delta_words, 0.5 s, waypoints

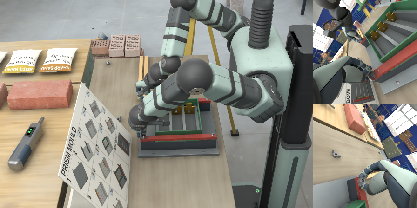R -96 989 1263, 0 100 0, -59 0 80, 8, tips 1 30 102, 19 45 103, 9 55 106, -9 36 47. L -104 988 1058, -3 100 1, 23 2 -97, 0, tips 29 -48 96, 22 -49 105, 5 -37 99, -8 -35 48. Base. Camera 1065, -3 63 78, 100 5 0

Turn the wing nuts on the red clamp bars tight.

R right 1 down 1 near 2 cw 35 close 8t514529488i498488496m496479492r500500500 L right 8 down 2 near 3 tipnear 1 cw 35 tipright 1t488490495i494520492m499502499r499499499 B500500500
